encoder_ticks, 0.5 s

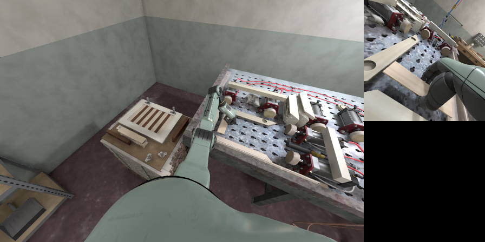R joints 34 51 51 -38 -105 90, 579 -480 854, 0 0 -100, -67 -74 0, 44, tips 20 23 149, 31 86 150, 9 87 150, -13 51 67. Torso joints 565. Base. Head -15 50. Camera 104 -20 1541, 62 -17 -77, -26 -97 0
2430,2624,2629,1617,859,3070,44,20,23,149,31,86,150,9,87,150,-13,51,67,565,0,0,2048,1877,2618

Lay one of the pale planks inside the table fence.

2431,2630,2558,1626,911,3109,29,21,37,147,30,80,149,8,80,148,-13,51,68,565,0,0,2048,1877,2618
